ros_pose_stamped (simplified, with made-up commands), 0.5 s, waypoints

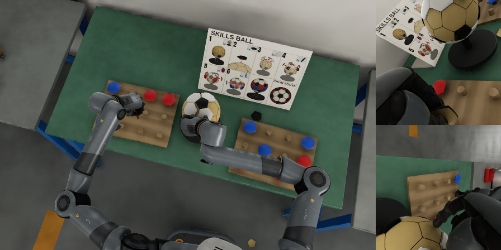R 574 99 1016, 70 -11 -71, -21 91 -36, 34, tips 17 11 124, 27 80 125, 6 44 75, -13 41 66. L 608 343 928, 1 1 -100, -64 76 1, 0, tips 17 -39 123, 24 -53 125, 6 -56 125, -14 -42 56. Base. Camera 103 66 2334, 32 4 -95, 13 -99 0
right_pose: {position: {x: 0.5743, y: 0.0986, z: 1.0162}, orientation: {x: -0.169, y: 0.908, z: -0.130, w: 0.361}}
right_gripper: {position: 0.0343}
right_thumb: {thumb_x: 0.0166, thumb_y: 0.0112, thumb_z: 0.1236}
right_index: {index_x: 0.0266, index_y: 0.0800, index_z: 0.1251}
right_middle: {middle_x: 0.0056, middle_y: 0.0439, middle_z: 0.0749}
right_ring: {ring_x: -0.0132, ring_y: 0.0407, ring_z: 0.0663}
left_pose: {position: {x: 0.6076, y: 0.3429, z: 0.9280}, orientation: {x: -0.343, y: 0.939, z: 0.005, w: 0.005}}
left_gripper: {position: 0.0000}
left_thumb: {thumb_x: 0.0168, thumb_y: -0.0395, thumb_z: 0.1225}
left_index: {index_x: 0.0241, index_y: -0.0535, index_z: 0.1246}
left_middle: {middle_x: 0.0056, middle_y: -0.0558, middle_z: 0.1246}
left_ring: {ring_x: -0.0135, ring_y: -0.0423, ring_z: 0.0564}
base: {forward: 0.0000, left: 0.0000, turn_left: 0.000}

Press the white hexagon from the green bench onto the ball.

right_pose: {position: {x: 0.5697, y: 0.0933, z: 1.0268}, orientation: {x: -0.176, y: 0.917, z: -0.123, w: 0.337}}
right_gripper: {position: 0.0256}
right_thumb: {thumb_x: 0.0173, thumb_y: 0.0186, thumb_z: 0.1236}
right_index: {index_x: 0.0266, index_y: 0.0750, index_z: 0.1251}
right_middle: {middle_x: 0.0056, middle_y: 0.0439, middle_z: 0.0750}
right_ring: {ring_x: -0.0132, ring_y: 0.0406, ring_z: 0.0664}
left_pose: {position: {x: 0.6079, y: 0.3433, z: 0.9276}, orientation: {x: -0.343, y: 0.939, z: 0.005, w: 0.005}}
left_gripper: {position: 0.0004}
left_thumb: {thumb_x: 0.0186, thumb_y: -0.0487, thumb_z: 0.1195}
left_index: {index_x: 0.0241, index_y: -0.0469, index_z: 0.1221}
left_middle: {middle_x: 0.0056, middle_y: -0.0537, middle_z: 0.1235}
left_ring: {ring_x: -0.0134, ring_y: -0.0424, ring_z: 0.0563}
